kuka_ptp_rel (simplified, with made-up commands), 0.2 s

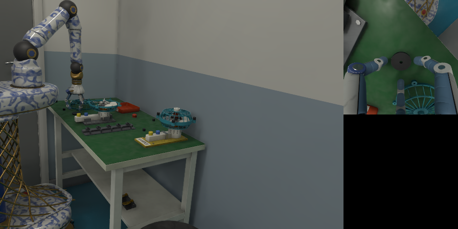R joints 0 40 2 136 -16 5 -62, 365 10 43, 0 0 -100, 17 99 0, 66, tips 0 -41 146, 35 20 146, -36 21 146. Torso joints 570. Base. Camera -667 -1376 509, 81 53 -27, 57 -82 9

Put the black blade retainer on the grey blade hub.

PTP_REL {A1 -0.27, A2 0.56, A3 -0.20, A4 -0.20, A5 0.02, A6 -0.36, A7 0.09}
GRIP(65.9)
